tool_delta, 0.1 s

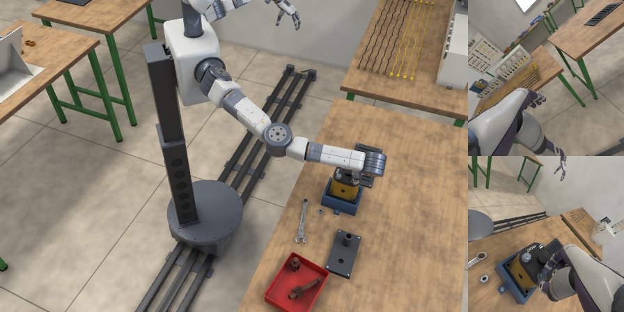R 413 1191 994, 0 100 0, 8 0 100, 4, tips 15 33 124, 16 60 125, 6 43 71, -9 40 63, -21 39 57. L 255 1155 2055, 0 100 0, -92 0 39, 96, tips 15 10 123, 21 -103 125, 4 -104 126, -13 -104 122, -29 -103 103. Base. Camera 1372, -2 73 69, 100 3 0

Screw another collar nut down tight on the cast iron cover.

R501499500500500501496t500513496i501486495m500500497r500500497l501500498 L500500500t500500500i500500500m500500500r500500500l500500500 B500500500
